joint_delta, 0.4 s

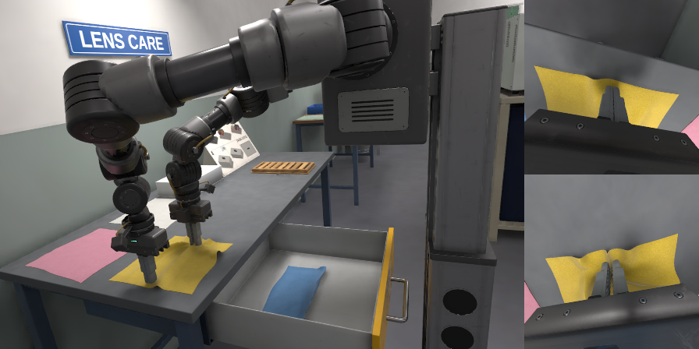R joints 78 -22 -125 41 -61 14 71, 540 69 853, 0 0 -100, -100 1 0, 6. L joints 83 27 -119 82 -57 -2 55, 543 261 858, 0 0 -100, 100 -1 0, 0. Torso joints 845. Base. Camera -13 806 1288, 39 -88 -28, -92 -37 -10

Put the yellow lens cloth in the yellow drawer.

R495498495491504502496499 L501492500495495505497544 B500500500
